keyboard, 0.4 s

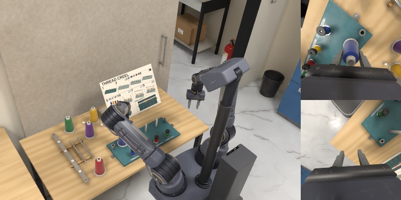R 359 1256 1453, 0 100 -1, -100 0 3, 43. L -80 1344 1259, -1 100 0, -93 -1 37, 49. Base. Camera 1436, 4 64 77, 100 -7 0

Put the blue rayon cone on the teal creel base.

L> f3 z15
